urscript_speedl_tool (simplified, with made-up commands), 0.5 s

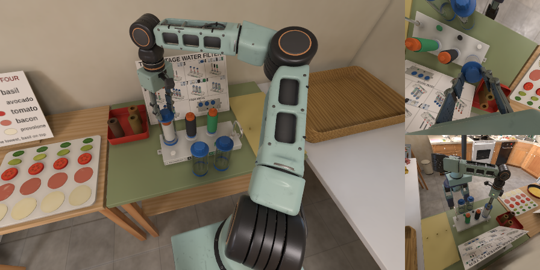R -143 494 509, 0 100 0, -59 0 -80, 49. Base. Head -15 52. Camera 715, 0 78 62, 100 0 0

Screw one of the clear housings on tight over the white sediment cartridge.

speedl(in_tool([-0.001, 0.000, 0.000, 0.00, 0.00, -0.09]), a=5)
rq_move(208)
set_base([0.000, 0.000, 0.000])
set_head([0.00, 0.00])
